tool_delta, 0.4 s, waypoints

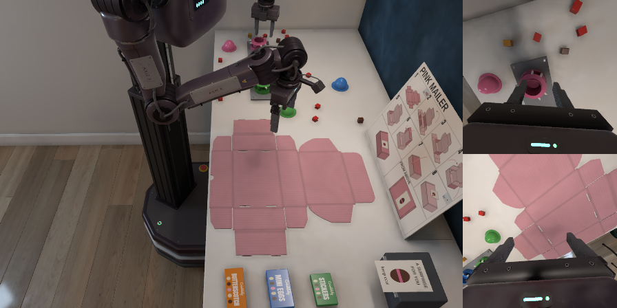R 147 714 774, 0 100 0, -49 0 -87, 110. L 137 820 1421, 0 100 0, 95 0 -30, 54. Base. Camera 1698, 0 75 66, 100 1 0

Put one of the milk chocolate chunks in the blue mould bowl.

R501499500500500500500 L557551506500499497484 B500500500
